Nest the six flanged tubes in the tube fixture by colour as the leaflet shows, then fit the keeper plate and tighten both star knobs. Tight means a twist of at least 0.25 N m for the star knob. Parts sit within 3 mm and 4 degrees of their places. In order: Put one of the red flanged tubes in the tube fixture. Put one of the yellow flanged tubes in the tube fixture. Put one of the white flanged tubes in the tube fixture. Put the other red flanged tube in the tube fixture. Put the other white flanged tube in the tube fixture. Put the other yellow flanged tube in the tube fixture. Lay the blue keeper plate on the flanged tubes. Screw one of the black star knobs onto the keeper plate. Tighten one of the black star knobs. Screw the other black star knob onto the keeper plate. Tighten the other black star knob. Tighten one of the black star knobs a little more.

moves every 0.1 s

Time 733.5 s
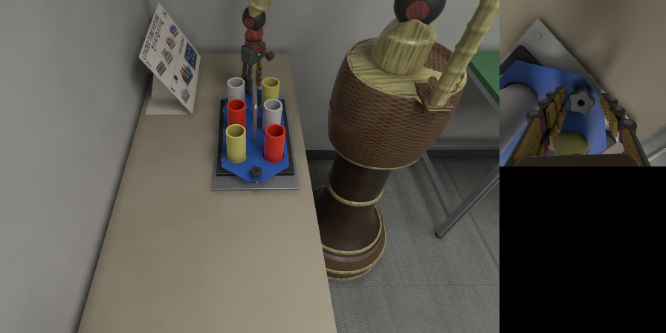C551 R507705525501600499554501584054e547539509

R500498499501441500500
R500498499501442500500
R500499499500442500500
R500499499500442500500
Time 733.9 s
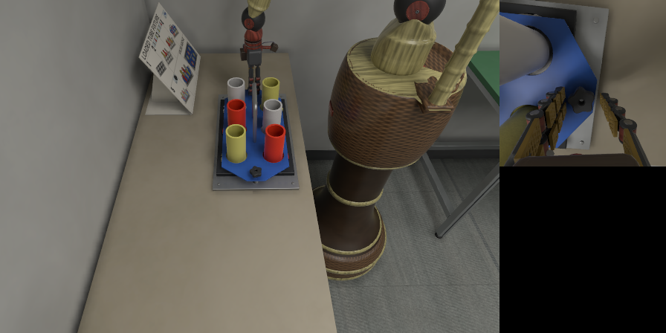C551 R507705525501600500473501596054e546540508

R500498499500441500500
R501498498501441500500
R501498498501441500500
R502498498500442500500
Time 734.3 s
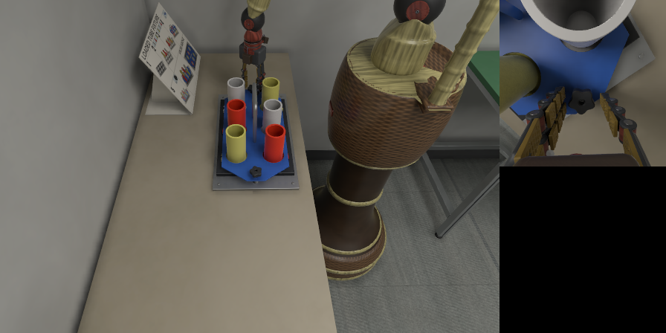C551 R507705524501600501410501544054e546539507

R502498499500442500500
R502499499500445500475
R501499499500464500500
R501498499500485500500
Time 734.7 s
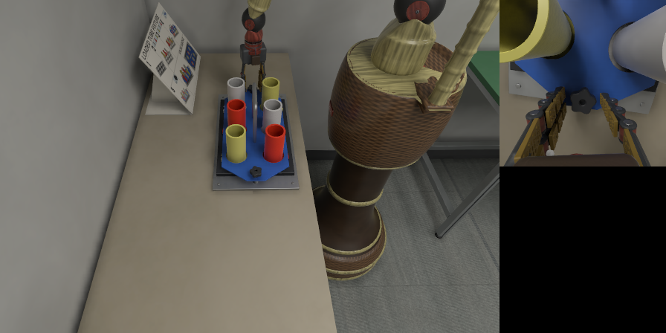C551 R507705524501600501403501478054e546539507

hold
R501498499
hold
hold
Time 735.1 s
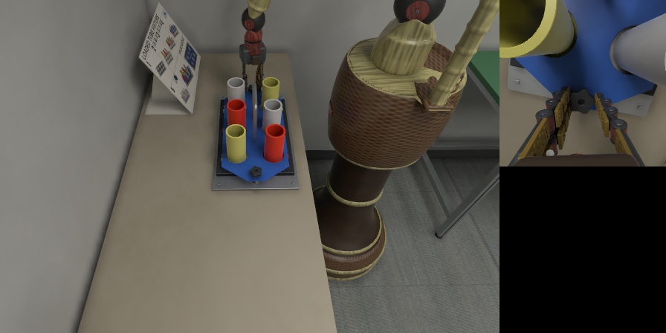C551 R507705524500600501404501472038e546539507

hold
hold
R502499500500523500500
R502499500500547500490
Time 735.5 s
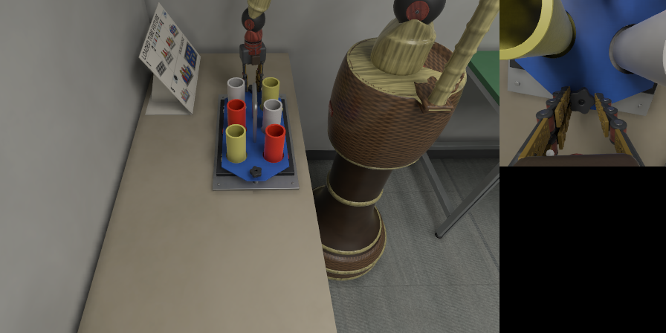C551 R507705524500600501402501482037e546539507

R502499500500558500500
R502499500500559500500
R502499500500559500500
R502499500500559501500
